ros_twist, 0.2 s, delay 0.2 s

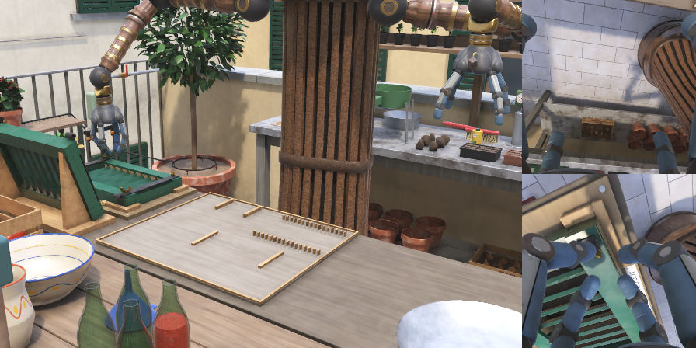R 231 -788 108, -1 9 -100, -16 98 9, 43, tips 0 -34 179, 28 0 180, 0 29 179, -29 0 179. L 395 548 405, 0 0 -100, 63 -77 0, 195, tips 0 110 179, 110 0 179, 0 -110 179, -110 0 179. Base. Camera 2086 582 728, -89 -35 -31, -37 93 1

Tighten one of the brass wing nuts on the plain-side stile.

right_twist: {linear: {x: 0.024, y: -0.042, z: -0.006}, angular: {x: -0.14, y: -0.03, z: 0.20}}
right_gripper: {position: 0.034}
right_thumb: {thumb_x: 0.000, thumb_y: 0.008, thumb_z: -0.001}
right_index: {index_x: -0.016, index_y: 0.000, index_z: -0.004}
right_middle: {middle_x: 0.000, middle_y: -0.015, middle_z: -0.006}
right_ring: {ring_x: 0.013, ring_y: 0.000, ring_z: -0.003}
left_twist: {linear: {x: 0.000, y: -0.001, z: 0.000}, angular: {x: 0.00, y: 0.00, z: 0.00}}
left_gripper: {position: 0.195}
left_thumb: {thumb_x: 0.000, thumb_y: 0.000, thumb_z: 0.000}
left_index: {index_x: 0.000, index_y: 0.000, index_z: 0.000}
left_middle: {middle_x: 0.000, middle_y: 0.000, middle_z: 0.000}
left_ring: {ring_x: 0.000, ring_y: 0.000, ring_z: 0.000}
cmd_vel: {linear: {x: 0.000, y: 0.000}, angular: {z: 0.00}}
